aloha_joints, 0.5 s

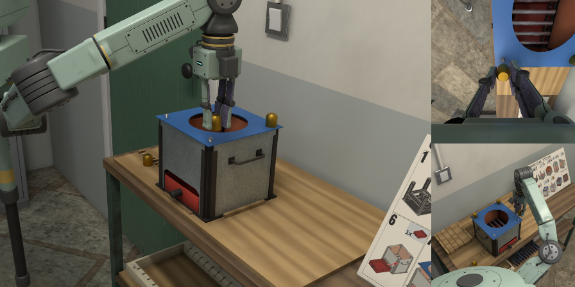R joints 66 115 -69 76 -69 115 -107, 703 -203 250, 0 0 -100, 80 60 0, 25. Torso joints 604. Base. Camera 691 -1162 600, 1 92 -39, 100 0 4
[1.145, 2.001, -1.201, 1.326, -1.207, 2.003, -1.867, 0.21, 0.604, 0.000, 0.000, 0.000]

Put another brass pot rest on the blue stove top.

[1.172, 1.977, -1.195, 1.401, -1.201, 1.981, -1.832, 0.01, 0.604, 0.000, 0.000, 0.000]
